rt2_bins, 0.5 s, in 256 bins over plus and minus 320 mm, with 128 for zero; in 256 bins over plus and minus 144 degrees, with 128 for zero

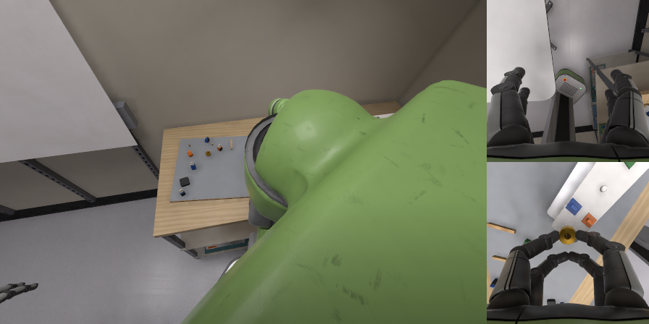R 239 -542 129, 0 0 -100, -85 53 0, 21, tips 19 -18 146, 18 19 146, -18 6 142, -18 -5 141. L 515 322 202, 0 0 -100, 52 -85 0, 126, tips 18 74 147, 18 -74 147, -18 -74 147, -18 74 147. Base. Head -56 55. Camera 73 -60 784, 32 -48 -82, -83 -56 0

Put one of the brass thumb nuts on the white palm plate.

0 128 128 125 128 128 128 242 128 125 130 128 133 131 128 130 129 128 126 129 128 128 128 128 128 128 0 128 128 128 128 128 128 128 128 128 128 128 128 128 128 128 128 128
